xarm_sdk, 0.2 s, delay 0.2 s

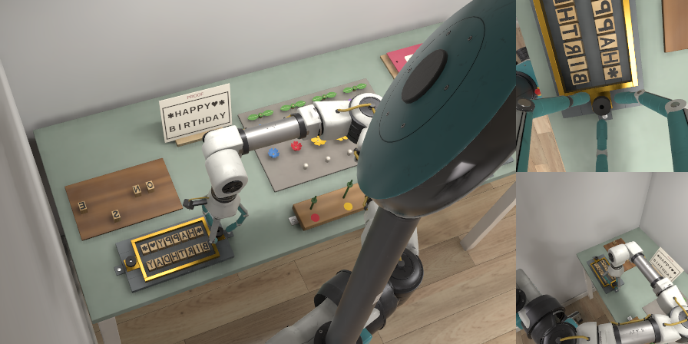R 437 -81 44, 0 0 -100, 58 -82 0, 39, tips 0 -26 200, 22 13 199, -22 13 199. Base. Camera -88 420 1572, 34 -39 -86, -61 -79 11
arm.set_servo_cartesian([436.7, -80.8, 44.1, 179.9, -0.1, 35.2])
arm.set_gripper_position(191)
arm.move_thumb(0.0, -26.3, 199.6)
arm.move_index(22.3, 13.3, 199.3)
arm.move_middle(-22.4, 12.8, 199.3)
base.move(0.0, 0.0, 0.0)

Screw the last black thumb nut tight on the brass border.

arm.set_servo_cartesian([436.0, -80.7, 41.9, 180.3, -0.1, 96.9])
arm.set_gripper_position(192)
arm.move_thumb(0.0, -26.6, 199.6)
arm.move_index(22.4, 13.3, 199.3)
arm.move_middle(-22.8, 12.9, 199.4)
base.move(0.1, 0.1, 0.0)
